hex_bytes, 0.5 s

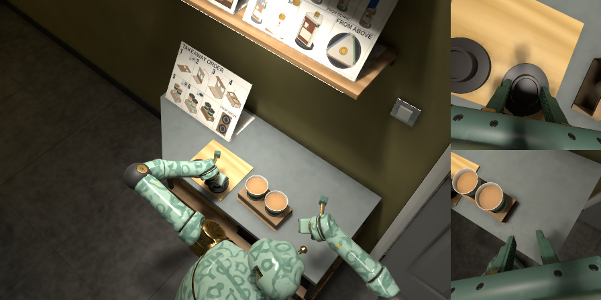R 290 1390 641, 0 89 46, 100 0 1, 36. L -40 1582 931, 19 94 30, 85 0 -52, 51. Base. Camera 1615, -1 82 57, 100 1 0

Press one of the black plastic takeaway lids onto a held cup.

800800800800800800AC19648B84657E78008508FF800800800
